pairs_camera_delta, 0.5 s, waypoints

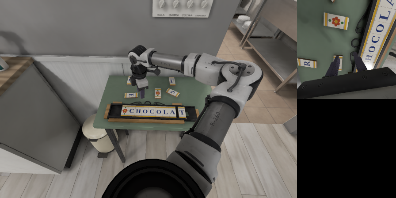R -41 -33 726, 0 64 76, 35 72 -60, 43. Camera 594, 0 -64 -77

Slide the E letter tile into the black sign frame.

position x=-58 y=-13 z=+26 rotation rx=+0.4 ry=+11.9 rz=+14.2
